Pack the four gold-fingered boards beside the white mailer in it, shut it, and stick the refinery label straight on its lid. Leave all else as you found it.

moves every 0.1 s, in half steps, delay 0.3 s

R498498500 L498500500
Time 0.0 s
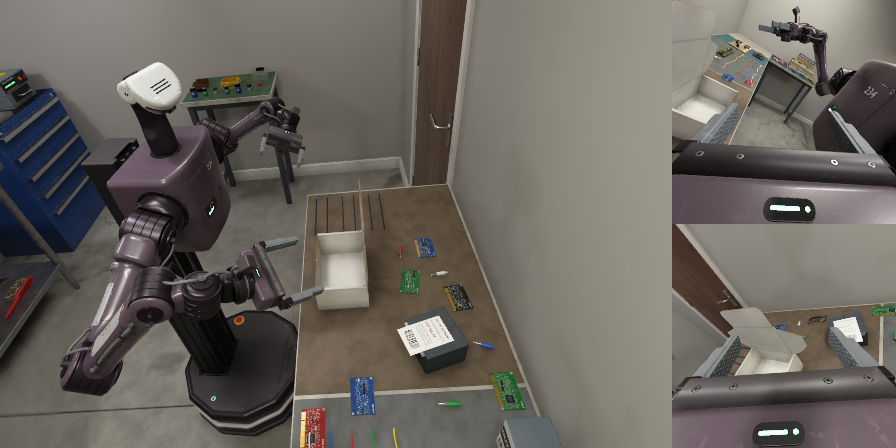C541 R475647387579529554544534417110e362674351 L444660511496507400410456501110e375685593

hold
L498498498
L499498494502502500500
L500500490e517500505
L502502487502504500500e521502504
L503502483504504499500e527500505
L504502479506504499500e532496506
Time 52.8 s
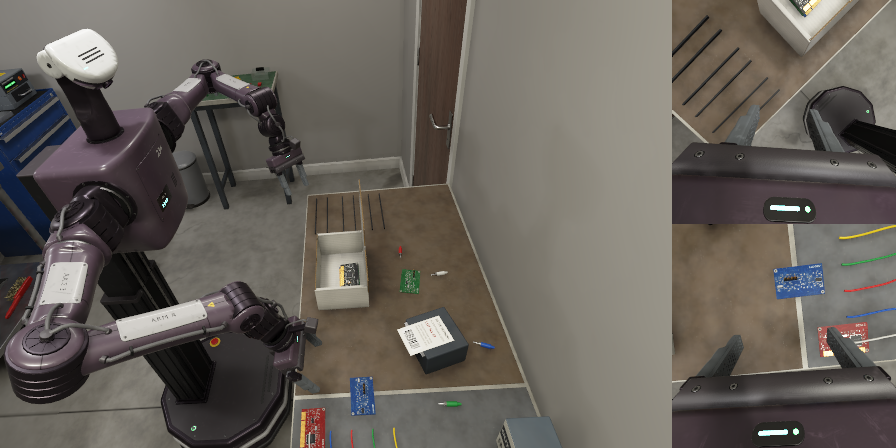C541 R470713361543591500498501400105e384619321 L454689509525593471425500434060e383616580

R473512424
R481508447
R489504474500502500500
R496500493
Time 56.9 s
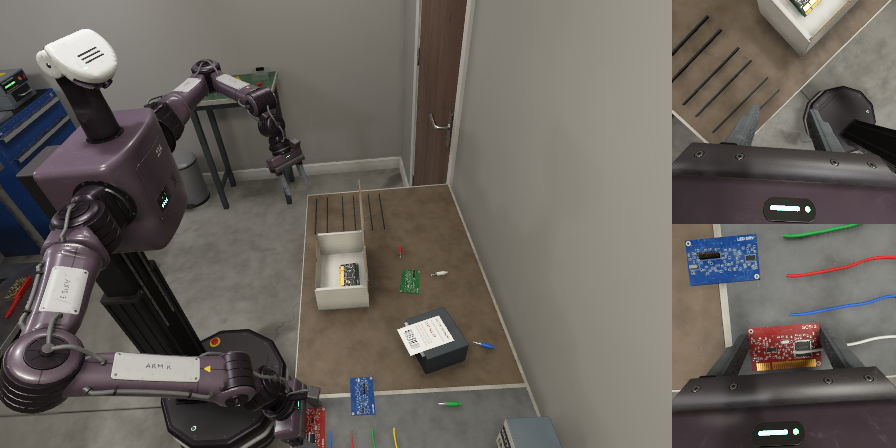C541 R470732340541591500501500400089e384623321 L454689509525593472425500434060e383616580

R498498523
R497494545
R497488560
R500480563
R500462561
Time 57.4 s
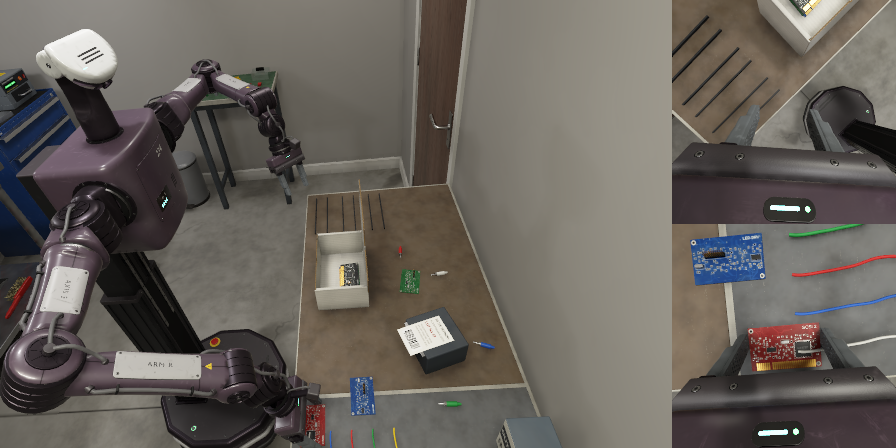C541 R470732345541591500500500400089e385623321 L454689509525593472425500434060e383616580

R499444559
R507444568
R518454582
R526464591
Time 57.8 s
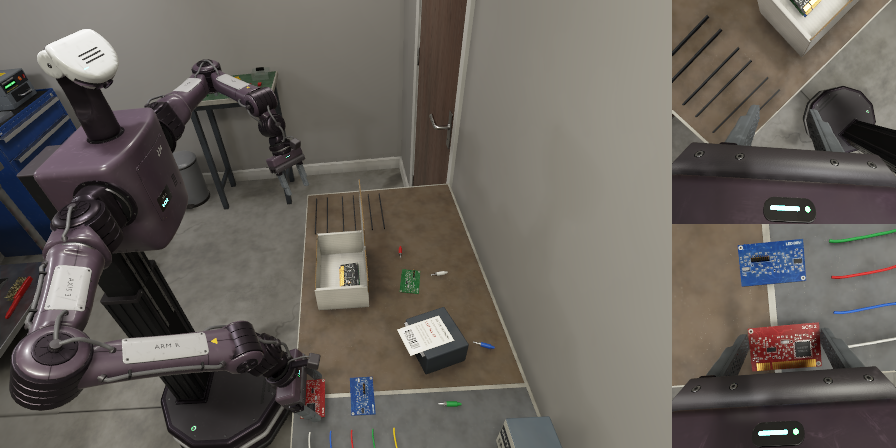C541 R470724358542591500500500400089e387622322 L454689509525593472425500434060e383616580

R529470594
R527470597
R527470597
R527470595
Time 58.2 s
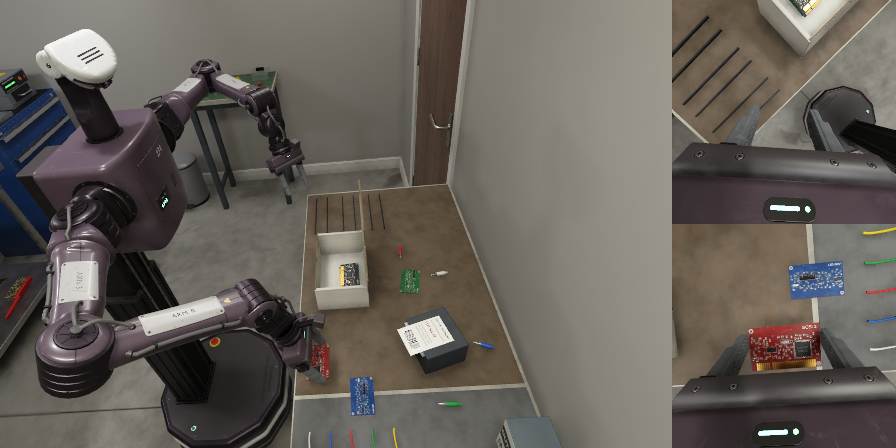C541 R476716377541591500500500400089e400620327 L454689509525593472425500434060e384616580

R527470595
R527470595e575484571
R527470595
R525474595
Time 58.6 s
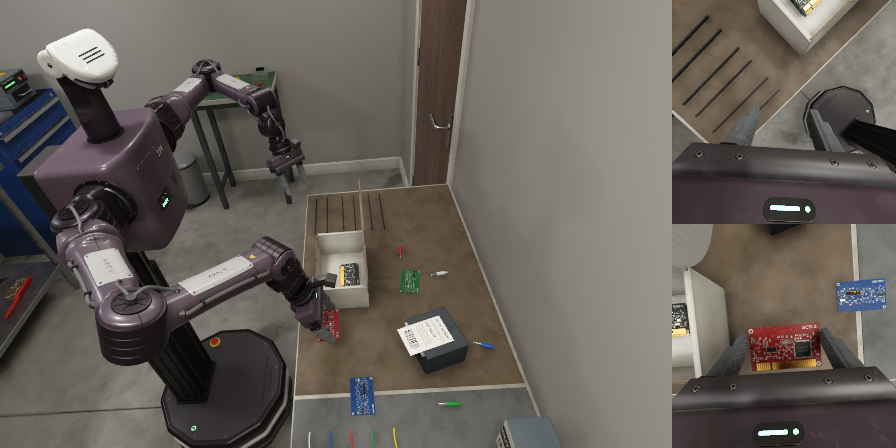C541 R482709399541591500500500400089e417619339 L454689509525593472425500434060e383616580

R523478595
R519482598
R515488599
R511496600
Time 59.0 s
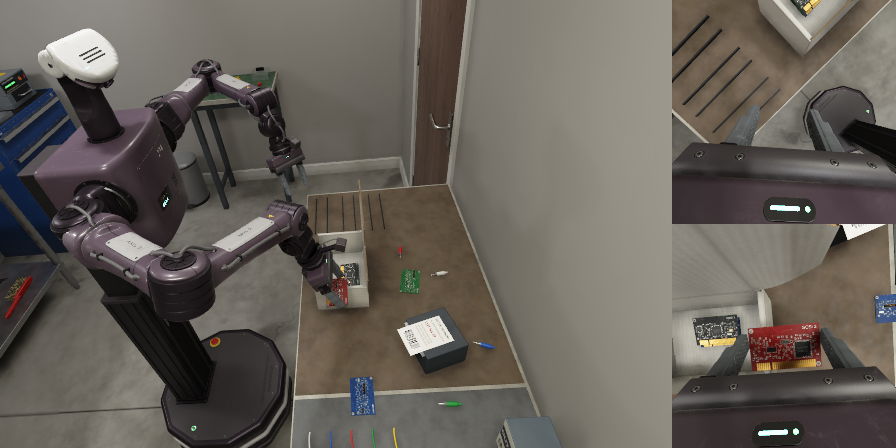C541 R488704420541591500500500400089e431616356 L454689509525593472425500434060e383616580

R508498594
R507498576502500498500
R504498552
R499500525
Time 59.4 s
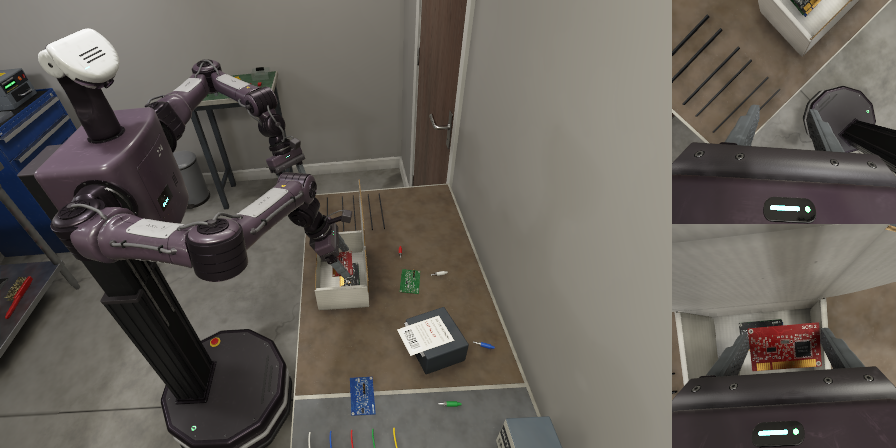C541 R491703443541591500500500400089e439618376 L454689509525593471425500434060e383616580

hold
R499498496
hold
R498502498
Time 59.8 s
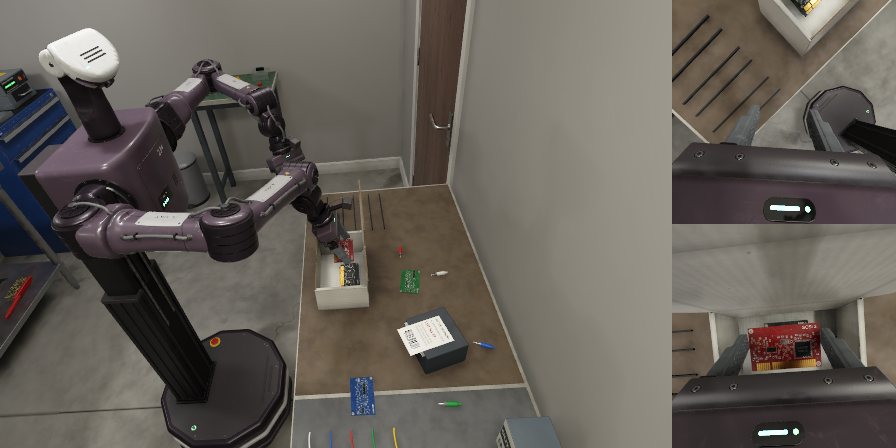C541 R492703450542591500500500400089e441619383 L454689509525593471425500434060e383616580

R498520498e502504508
R499540496
R499558496500500500500
R497570496
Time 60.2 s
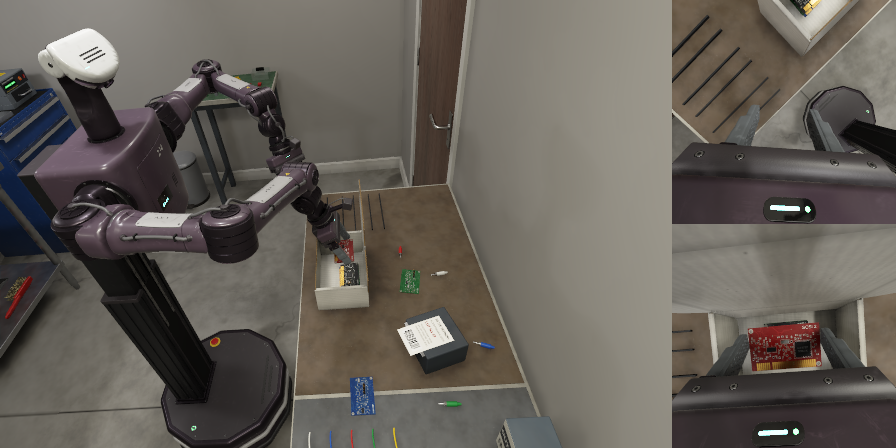C541 R492705450542591500500500400089e441619383 L454689509525593471425500434060e383616580

R497570496
R498560498
R496546499
R496530499500500500513
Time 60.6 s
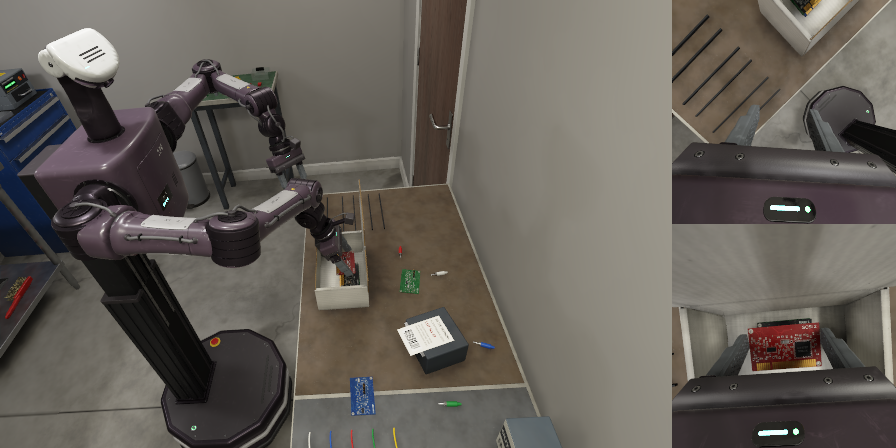C541 R493719450542591500500500400089e441626385 L454689509525593471425500434060e383616580

R497514496
hold
hold
R498498498
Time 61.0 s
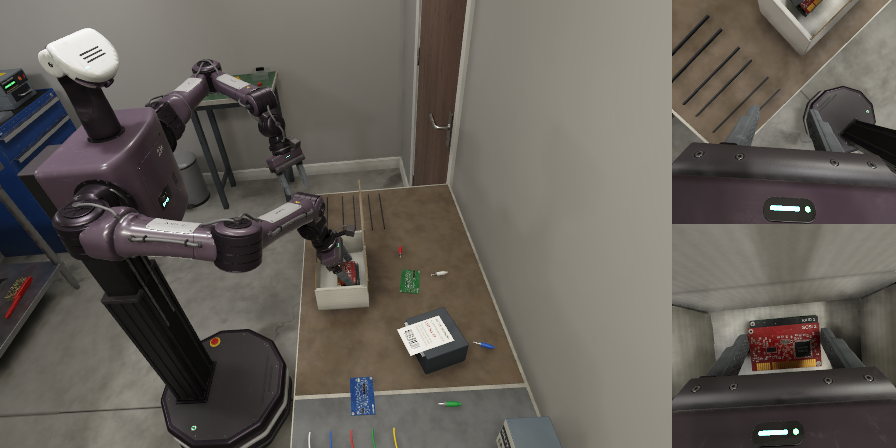C541 R492727450542591500500500400089e441630387 L454689509525593471425500434060e383616580

hold
hold
hold
hold
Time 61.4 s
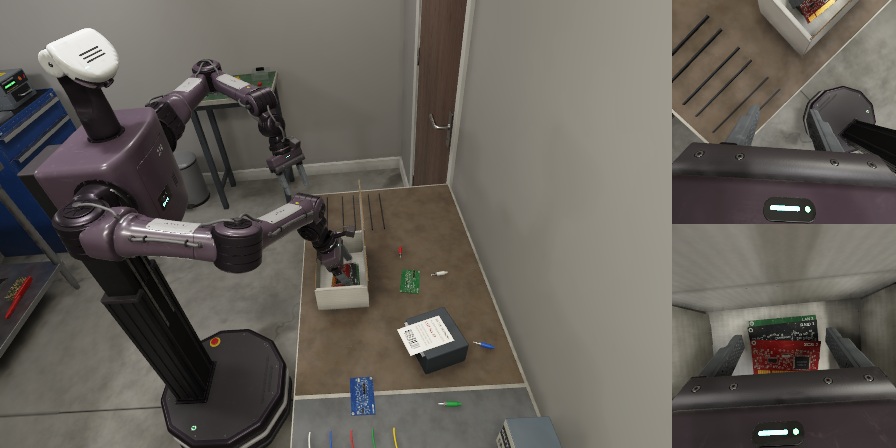C541 R492727450542591500500500400102e440630387 L454689509525593471425500434060e383616580

hold
R497500494
hold
hold
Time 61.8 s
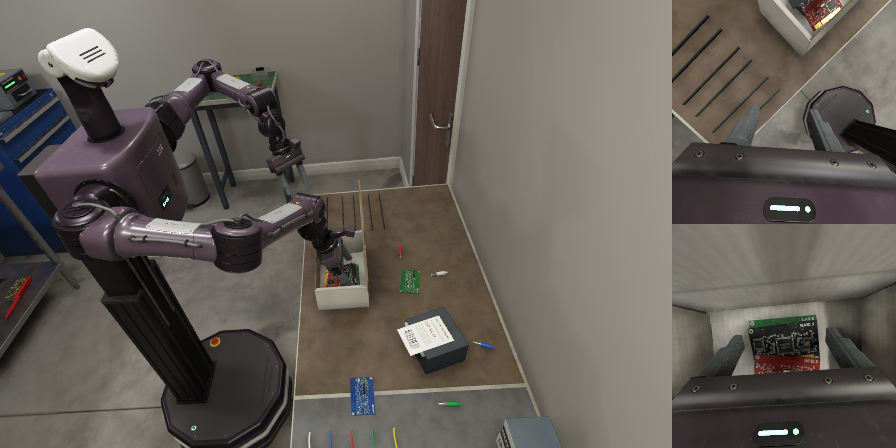C541 R492727450541591500500500400102e440630387 L454689509525593471425500434060e383616580

hold
R498468498 L518492488506508501497
R498438498 L540486478511518504500
R501418496 L557482468516524507500
